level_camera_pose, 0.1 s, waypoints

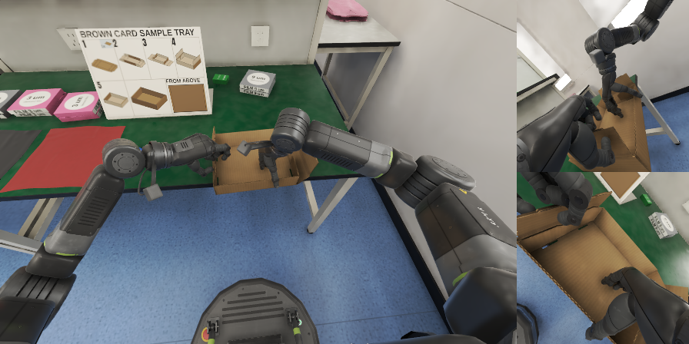R 43 497 343, 10 96 -27, -34 29 90, 87, tips 14 -3 125, 21 96 127, 4 101 124, -12 99 122, -28 99 105. L -101 429 327, 41 88 23, -76 47 -44, 20, tips 17 -22 106, 17 -71 108, 6 -44 74, -10 -40 66, -22 -39 60. Base. Head -6 46. Camera 528, 1 82 58, 100 -2 0
R511624336510596473466529590087t500500500i500500500m500500500r500500500l500500500 L475607332541588523424547456020t500500500i500500500m500500500r500500500l500500500 B500500500 E500500

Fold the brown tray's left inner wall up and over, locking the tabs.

R511627335511595470467532589084t501505501i500501500m500502502l500501500 L477608333542588523424548456019t500499500 E499500
